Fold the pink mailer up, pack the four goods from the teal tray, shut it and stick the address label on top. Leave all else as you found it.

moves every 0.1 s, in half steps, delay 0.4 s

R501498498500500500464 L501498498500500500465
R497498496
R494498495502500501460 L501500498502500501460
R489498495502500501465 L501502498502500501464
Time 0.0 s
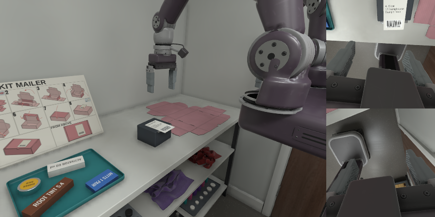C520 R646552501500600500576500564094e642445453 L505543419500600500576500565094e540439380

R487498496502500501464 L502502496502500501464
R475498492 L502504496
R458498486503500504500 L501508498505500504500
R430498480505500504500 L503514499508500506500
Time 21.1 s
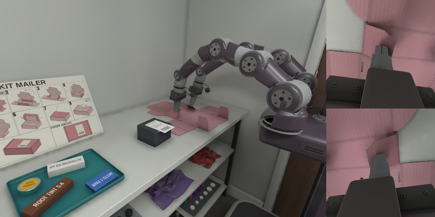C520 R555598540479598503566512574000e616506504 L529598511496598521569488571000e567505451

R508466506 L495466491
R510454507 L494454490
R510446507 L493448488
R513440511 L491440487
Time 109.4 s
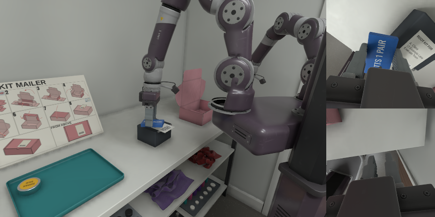C520 R633579528490599509566500575020e643475472 L497576417497600496522504597050e525457402

L584492594505562494500
L584496594507560495500
L584498594507560495500
L584500592506560496500
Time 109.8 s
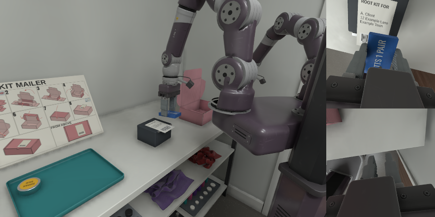C520 R633579528490599509566500575020e643475472 L515573437499600499564501577050e535454411

L584500594506560496500
L585502595506562496500
L585506595508562497500
L584506594508560497500
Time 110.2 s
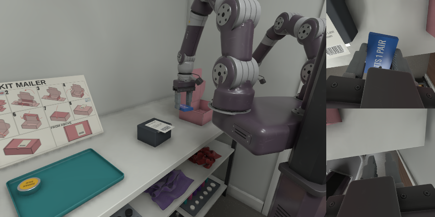C520 R633579528490599509566500575020e643475472 L533573458501600501592498540050e544456421

L582508593508560497500
L582510593510560498500
L584512594509558500500
L582514593507552499500
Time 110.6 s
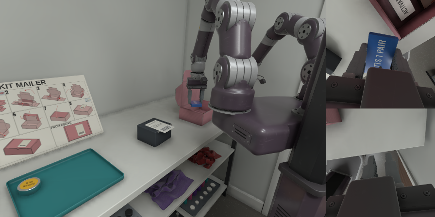C520 R633579528490599509566500575020e643474472 L552574479503600504600497494050e553460432

L582518593507544499500
L579528589507530499500
L572534581505518498500
L543522549505510498500
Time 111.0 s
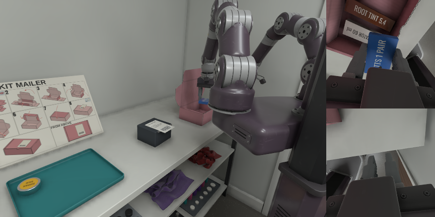C520 R633579528490599509566500575020e643474472 L570576499505600506588498452050e562470444

L513506515
L501498498503500499500
hold
L496502498
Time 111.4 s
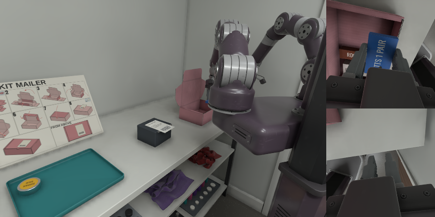C520 R633579528489599509566500575020e643474472 L586583518506600507576499435050e571486455

L486518506
L477536511
L482554505
L491566500
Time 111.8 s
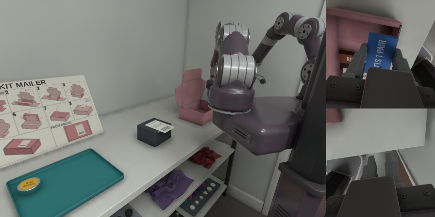C520 R633579528489599509566500575020e643474472 L587583518507599508576500435050e572488456

L498564499
L499554497
L500538496
L499524497
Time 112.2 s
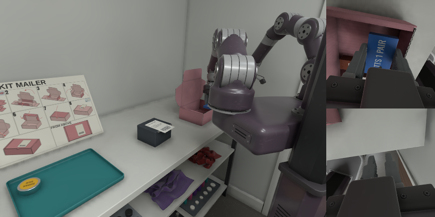C520 R633579528489599509566500575020e644474472 L583593520507599508576500435050e570494459

L499510497
L499502497500500500510
hold
hold
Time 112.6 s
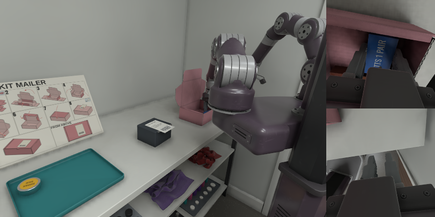C520 R633579528489599509566500575020e644474472 L584604520507599508576500435050e570503461

hold
hold
hold
hold
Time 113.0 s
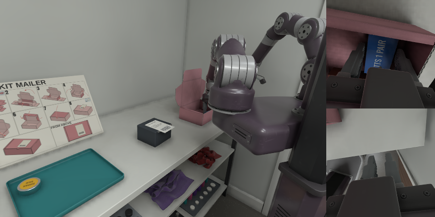C520 R633579528489599509566500575020e644474472 L584605520507599508576500435060e571504462

hold
L497498496
L495498496
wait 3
L499458497
L499418497
L499402497
L493406492500496500522
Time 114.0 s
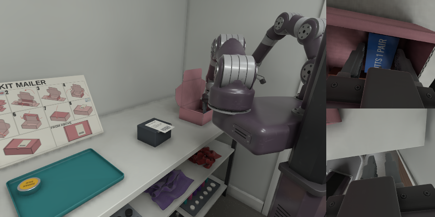C520 R633579528489599509566500575020e644474472 L583605520507599508576500435060e570504462

L462426459497478501500
L430450424493460501500
L414468407493452501500
L408478400493450501500
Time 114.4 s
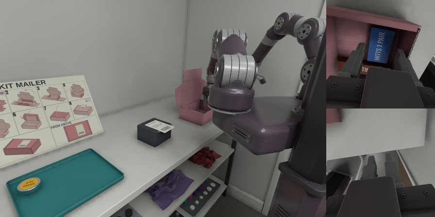C520 R633579528489599509566500575020e644474472 L583591520507599508576500435060e570493459

L408484400495450502500
L407488402494450504500
L408490400494450504500
Re499504502 L407490402494452504500e456462459
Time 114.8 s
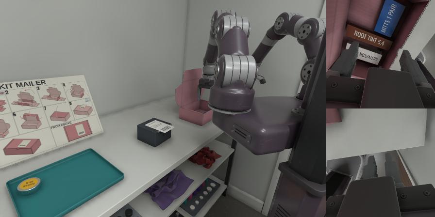C520 R633579528489599509566500575020e644474472 L570579506505600508590499456082e563476449

L407492402494452504500
L407494402496450505500
L407496404496450505500
L405496403496450505500
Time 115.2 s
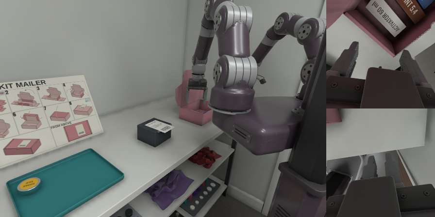C520 R633579528489599509566500575020e644475472 L550577485501600506600499492082e553465438

L405496403497452505500
L407498404497452507500
L406500406497452507500
L405500407498452508500
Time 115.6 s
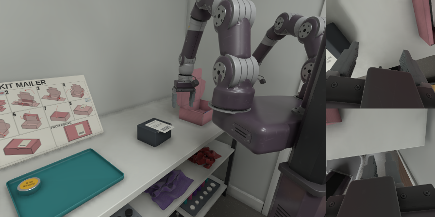C520 R633579528489599509566500575020e644475472 L529575465498600503596501529082e543459428

L403502407498452508500
L404502405498452508500
L403504407498452508500
L403506407498452508500
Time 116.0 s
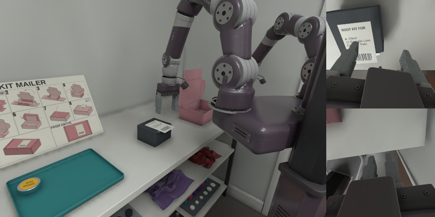C520 R633579528489599509566500575020e644475472 L508575444495600501579504562082e533457417

L402506408498452508500
L402506408500452509500
L402508408500452509500
L403508407502454510500
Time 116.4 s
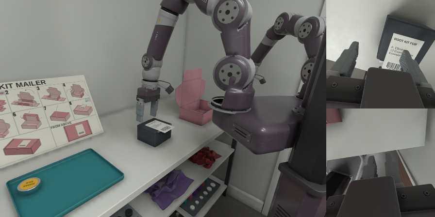C520 R633579528489599509566500575020e644475472 L487576424491600499551506586082e522459407

L403508407502454510500
L405508407502454510500
L403510407502454510500
L403510407502454510500
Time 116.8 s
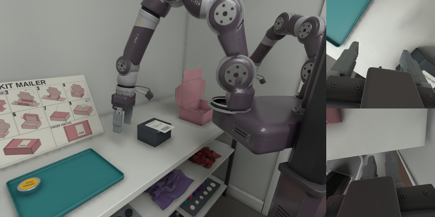C520 R633579528490599509566500575020e644475472 L466578404488599496517506598082e511464397

L406508406503460508500
L406508406503468508500
L407508406501478507500
L414506412499488506500
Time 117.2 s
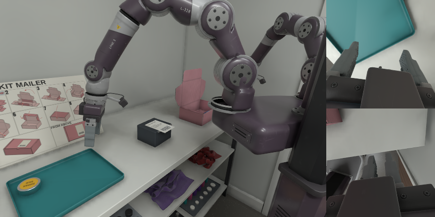C520 R633579528490599509566500575020e643475472 L444581384485599494482504598082e500473387

L448502446
L484498479498498504500
hold
hold
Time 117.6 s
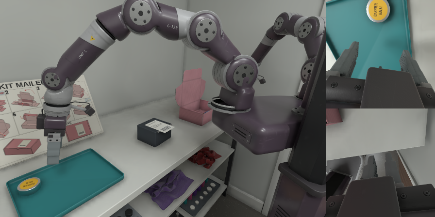C520 R633579528490599509566500575020e643475472 L423584364483598492459500591082e489487376

hold
L501500498500500500500
L491514496500500500495
L477540489
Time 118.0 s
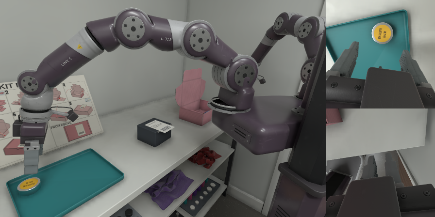C520 R633579528490599509566500575020e644475472 L416584357482598491456500590082e487493372

L471556486500500500496
L473560487
L483554490
L494546495
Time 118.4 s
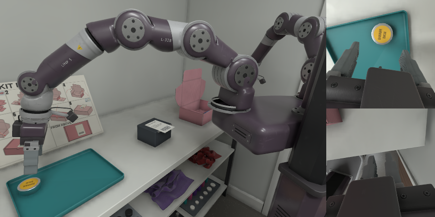C520 R633579528490599509566500575020e644475472 L415585357481598491456500590077e486495372

L501534498
L503522499
L501510498
hold
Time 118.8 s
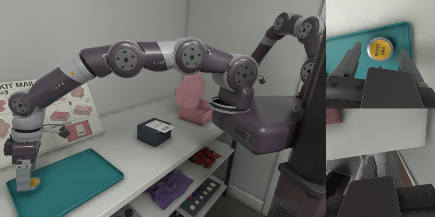C520 R632579528490599509566500575020e644475472 L410598355483598491456500590073e482512371

hold
L503498499500500500476
hold
hold
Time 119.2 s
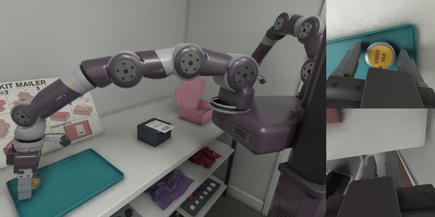C520 R633579528490599509566500575020e644475472 L409604355482598491456500590073e481518371

hold
L503494499
L503482499500500500492
L503468499
